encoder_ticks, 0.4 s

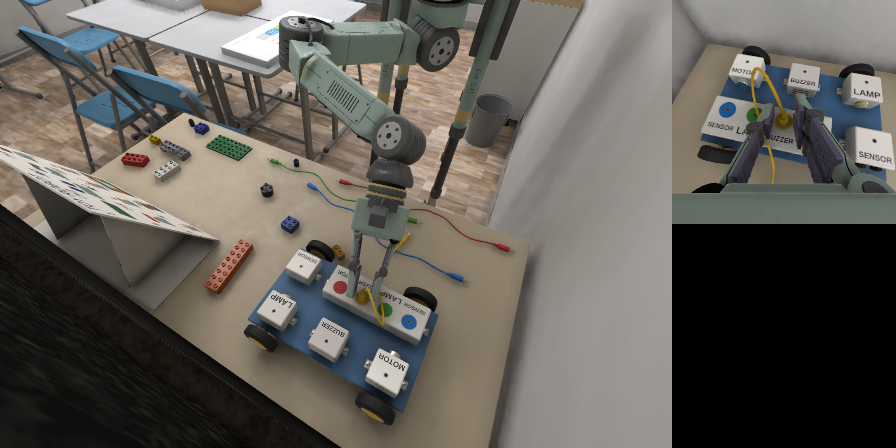R joints 47 99 -91 106 -123 61 64, 887 76 878, 72 8 -69, 12 -99 0, 24. Torso joints 590. Camera 1122 130 1357, -56 -25 -79, -41 91 0
2579,3171,1016,3255,654,2748,2779,24,590

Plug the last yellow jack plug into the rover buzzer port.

2586,3182,1023,3263,669,2752,2778,24,590
